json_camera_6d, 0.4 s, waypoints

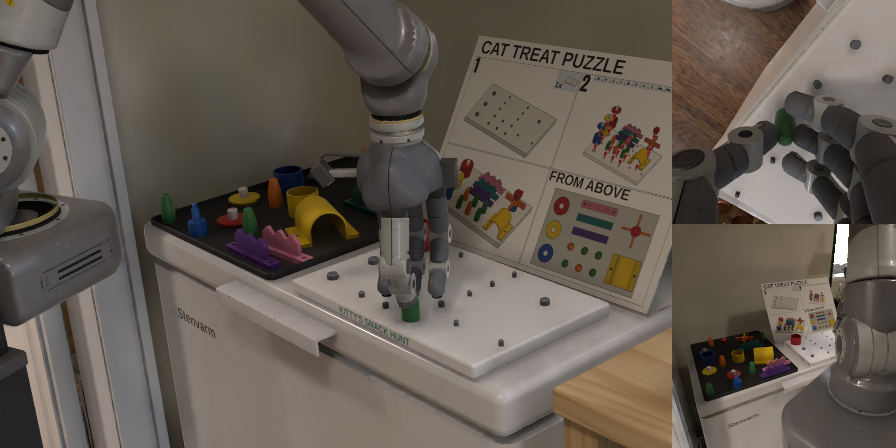R 85 69 1306, 9 93 34, 28 -36 89, 11, tips 0 -17 175, 30 9 176, 0 17 178, -30 10 176. Base. Camera 591, -9 -93 -35
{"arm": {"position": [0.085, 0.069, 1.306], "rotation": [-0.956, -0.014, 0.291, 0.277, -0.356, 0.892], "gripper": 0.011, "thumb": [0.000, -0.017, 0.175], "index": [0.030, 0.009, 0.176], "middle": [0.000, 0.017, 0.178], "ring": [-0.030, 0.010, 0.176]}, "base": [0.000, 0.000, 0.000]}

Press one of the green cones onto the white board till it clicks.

{"arm": {"position": [0.085, 0.082, 1.308], "rotation": [-0.958, -0.016, 0.288, 0.274, -0.359, 0.892], "gripper": 0.000, "thumb": [0.000, -0.008, 0.172], "index": [0.030, 0.007, 0.176], "middle": [0.000, 0.006, 0.174], "ring": [-0.030, 0.009, 0.176]}, "base": [-0.001, 0.000, 0.000]}
